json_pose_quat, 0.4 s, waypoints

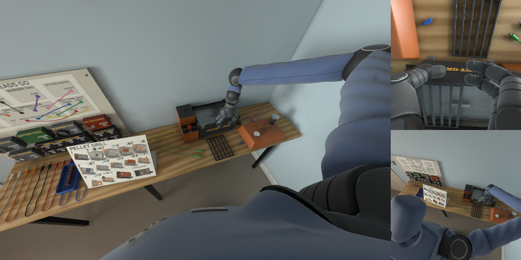R 670 -385 135, 1 -2 -100, -6 100 -2, 36, tips 0 -30 159, 15 28 160, -15 29 160. Base. Head -14 52. Camera 130 -27 852, 60 -15 -79, -25 -97 0
{"arm": {"position": [0.670, -0.385, 0.135], "rotation": [0.005, -0.029, 1.000, -0.009], "gripper": 0.036, "thumb": [0.000, -0.030, 0.159], "index": [0.015, 0.028, 0.160], "middle": [-0.015, 0.029, 0.160]}, "base": [0.000, 0.000, 0.000], "head": [-0.251, 0.901]}

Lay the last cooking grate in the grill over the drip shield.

{"arm": {"position": [0.598, -0.346, 0.075], "rotation": [0.000, -0.030, 0.999, -0.015], "gripper": 0.037}}
